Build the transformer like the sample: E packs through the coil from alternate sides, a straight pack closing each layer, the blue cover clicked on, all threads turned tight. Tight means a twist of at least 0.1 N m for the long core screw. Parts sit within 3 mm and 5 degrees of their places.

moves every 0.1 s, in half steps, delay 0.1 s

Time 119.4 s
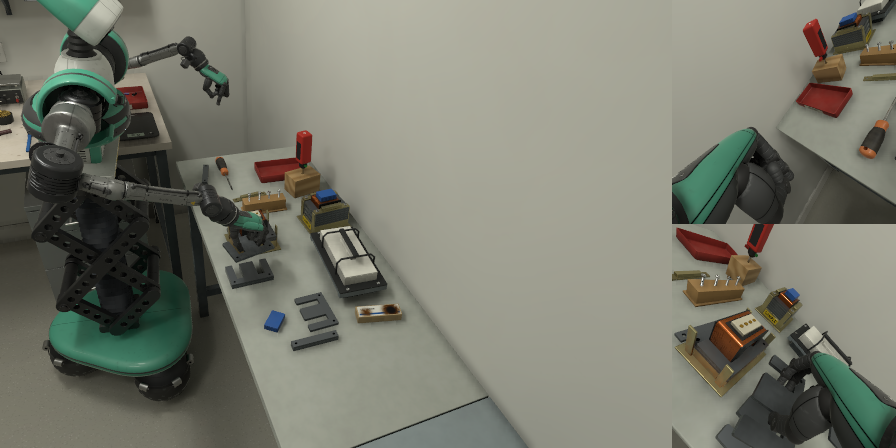C536 R457726527504600499585497553034t515523624i524573625m506573625r490543556l478542551e365644481 L403699709500600500400500503000t521456581i518453624m506456575r490460566l478461559e300679720

R502554481499530497500
R502526492501516498500
R499506497
hold
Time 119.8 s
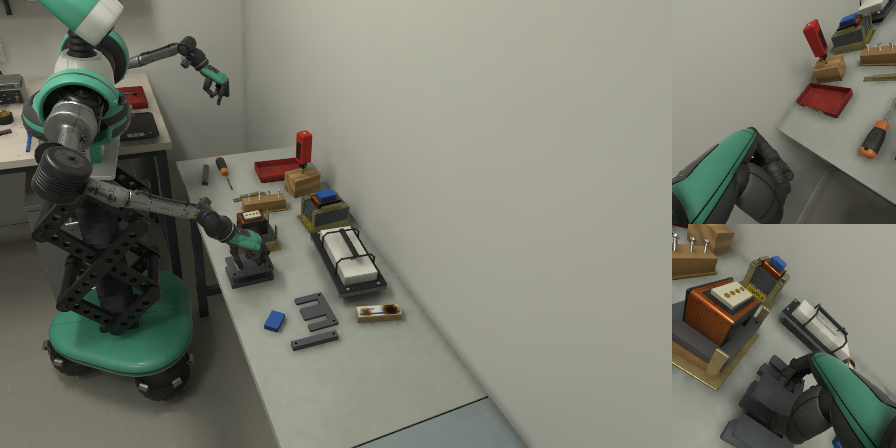C536 R457734524505600499591496540034t515523624i524573625m506573625r490543556l478542551e367645482 L403699708500600500400500503000t521456581i518453624m506456575r490460566l478461559e300679720

hold
R497506503485500495500
R495516506475500488500
R497516507474500486500
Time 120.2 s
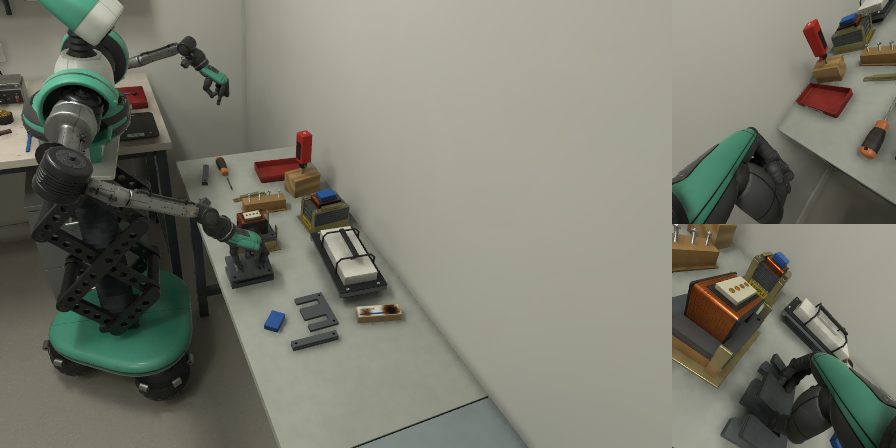C536 R457736524509599489591496541033t515524624i524573625m506571625r490543556l478542551e368645482 L403699708500600500400500503000t521456581i518453624m506456575r490460566l478461559e300679720

R497514505481500489500
R499512502489500495500
R498512499
R498508499
